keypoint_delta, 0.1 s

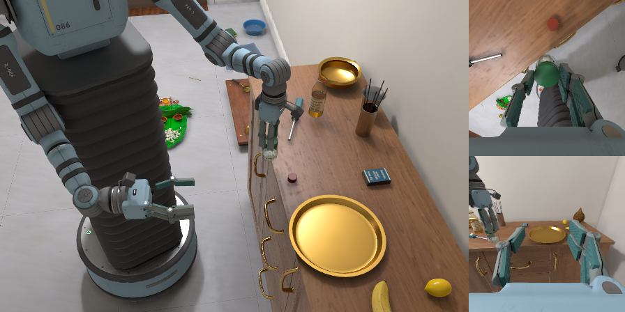R -110 815 620, 100 0 5, 5 0 -100, 76. L 103 894 895, 0 100 -1, -47 0 -89, 43. Camera 1022, 0 74 68, 100 0 0

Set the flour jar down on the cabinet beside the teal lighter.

R500500500500500500499500500 L507501558502501511495500493
